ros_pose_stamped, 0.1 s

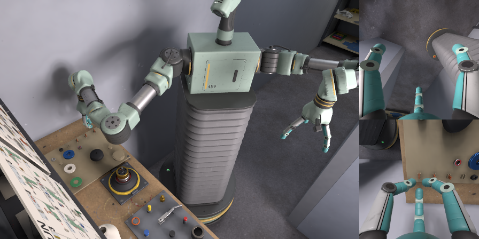R 83 -584 64, 0 1 -100, 17 -99 -1, 16, tips 0 -16 147, 14 8 147, -13 8 147. L 404 239 262, 0 0 -100, 0 -100 0, 142, tips 0 82 147, 71 -41 147, -71 -41 147. Base. Camera 974 -329 929, -71 13 -69, 13 99 5
right_pose: {position: {x: 0.0833, y: -0.5839, z: 0.0643}, orientation: {x: -0.997, y: -0.083, z: -0.001, w: 0.003}}
right_gripper: {position: 0.0159}
right_thumb: {thumb_x: 0.0000, thumb_y: -0.0162, thumb_z: 0.1466}
right_index: {index_x: 0.0138, index_y: 0.0079, index_z: 0.1470}
right_middle: {middle_x: -0.0134, middle_y: 0.0082, middle_z: 0.1468}
left_pose: {position: {x: 0.4037, y: 0.2385, z: 0.2620}, orientation: {x: -1.000, y: -0.001, z: 0.001, w: 0.001}}
left_gripper: {position: 0.1421}
left_thumb: {thumb_x: 0.0000, thumb_y: 0.0820, thumb_z: 0.1466}
left_index: {index_x: 0.0711, index_y: -0.0410, index_z: 0.1465}
left_middle: {middle_x: -0.0711, middle_y: -0.0410, middle_z: 0.1465}
base: {forward: 0.0000, left: 0.0000, turn_left: 0.000}

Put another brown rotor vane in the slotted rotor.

right_pose: {position: {x: 0.0787, y: -0.5859, z: 0.0640}, orientation: {x: -0.997, y: -0.083, z: 0.000, w: 0.002}}
right_gripper: {position: 0.0160}
right_index: {index_x: 0.0139, index_y: 0.0081, index_z: 0.1469}
right_middle: {middle_x: -0.0128, middle_y: 0.0077, middle_z: 0.1470}
left_pose: {position: {x: 0.4042, y: 0.2389, z: 0.2617}, orientation: {x: -1.000, y: -0.001, z: 0.000, w: 0.000}}
base: {forward: 0.0001, left: 0.0002, turn_left: 0.000}
